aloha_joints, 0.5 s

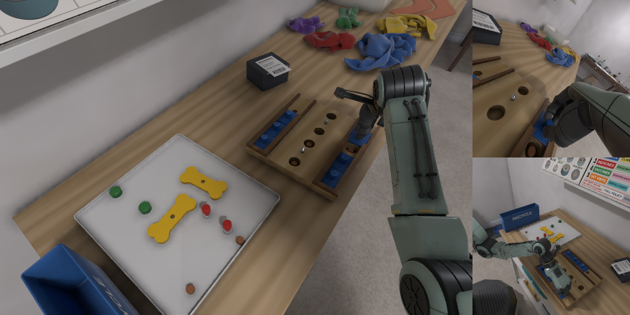R joints 46 23 91 -18 -81 28, 488 -494 58, 0 0 -100, 22 -97 0, 9, tips 19 42 148, 31 71 150, 8 70 150, -13 52 68. Torso joints 609. Base. Camera 362 101 573, 47 -42 -78, -69 -72 -3
[0.807, 0.406, 1.580, -0.318, -1.418, 0.494, 0.08, 0.019, 0.042, 0.148, 0.031, 0.071, 0.150, 0.008, 0.070, 0.150, -0.013, 0.052, 0.068, 0.609, 0.000, 0.000, 0.000]

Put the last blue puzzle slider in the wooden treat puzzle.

[0.749, 0.319, 1.717, -0.346, -1.486, 0.528, 0.00, 0.019, 0.049, 0.147, 0.030, 0.067, 0.149, 0.008, 0.066, 0.149, -0.013, 0.052, 0.068, 0.609, 0.000, 0.000, 0.000]
